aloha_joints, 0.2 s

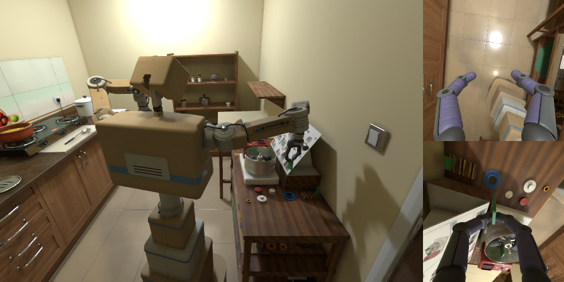R joints 118 68 -123 69 -82 16 -32, 367 -577 234, 7 7 -99, -52 85 3, 0, tips 0 -8 145, 0 8 146. L joints 134 44 -114 121 -84 10 -83, 402 336 352, 31 15 -94, 43 -90 0, 65, tips 0 41 146, 0 -41 146. Torso joints 545. Base. Camera -668 -443 822, 86 27 -43, 29 -96 -4
[2.341, 0.768, -1.992, 2.103, -1.463, 0.172, -1.455, 0.52, 0.000, 0.041, 0.146, 0.000, -0.041, 0.146, 2.060, 1.189, -2.150, 1.203, -1.437, 0.283, -0.563, 0.00, 0.000, -0.008, 0.145, 0.000, 0.008, 0.146, 0.545, 0.000, 0.000, 0.000]

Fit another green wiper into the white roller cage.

[2.340, 0.768, -1.992, 2.104, -1.462, 0.170, -1.455, 0.52, 0.000, 0.041, 0.145, 0.000, -0.041, 0.147, 2.109, 1.039, -2.235, 1.172, -1.399, 0.451, -0.695, 0.00, 0.000, 0.019, 0.128, 0.000, -0.030, 0.119, 0.546, 0.000, 0.000, 0.000]
